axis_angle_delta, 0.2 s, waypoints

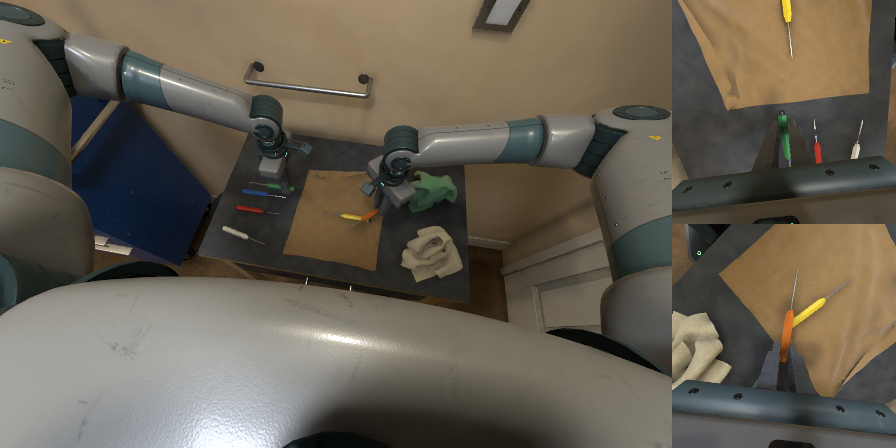R 477 -67 819, 0 0 -100, 75 67 0, 14. L 500 219 832, 0 0 -100, -100 3 0, 14. Base. Camera 116 10 1471, 41 6 -91, 15 -99 0

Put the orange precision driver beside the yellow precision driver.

right position: -1.3 1.1 -0.1; rotation: 0.00 0.01 -1.00 11.0; gripper: 0.0
left position: 0.0 0.0 0.0; gripper: 0.0
base: 0.0 0.0 0.0
